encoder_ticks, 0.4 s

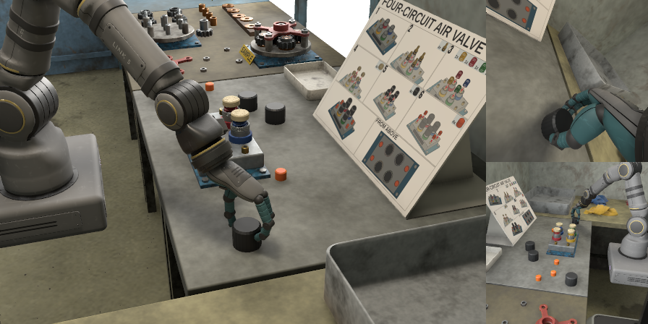R joints 24 16 -22 116 9 13 -2, 392 -323 34, 0 0 -100, 64 -77 0, 40, tips 13 11 105, 20 63 105, 5 64 105. Torso joints 509. Base. Camera 201 -1030 562, 22 84 -49, 96 -27 -2
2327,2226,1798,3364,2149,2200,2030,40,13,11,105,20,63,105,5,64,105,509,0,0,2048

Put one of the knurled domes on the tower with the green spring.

2309,2221,1783,3363,2135,2202,2045,25,13,21,104,19,57,104,5,58,104,509,0,0,2048
